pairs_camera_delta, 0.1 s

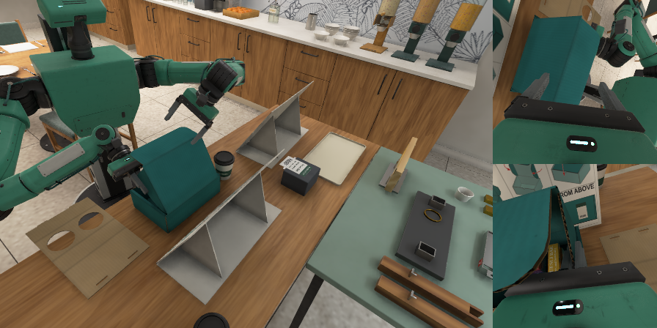R -313 79 842, 62 78 -5, -64 47 -61, 3. L -204 -111 844, -65 67 36, -74 -68 -6, 99. Base. Camera 1529, 8 -77 -63

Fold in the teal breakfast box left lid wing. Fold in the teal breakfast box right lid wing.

R: position x=+0 y=+2 z=+1 rotation rx=+0.2 ry=-0.3 rz=+0.2 grip=+2 | L: position x=+14 y=+28 z=-9 rotation rx=+1.9 ry=+8.4 rz=+7.2 | base forward=+0 left=+0 turn_left=+0.0
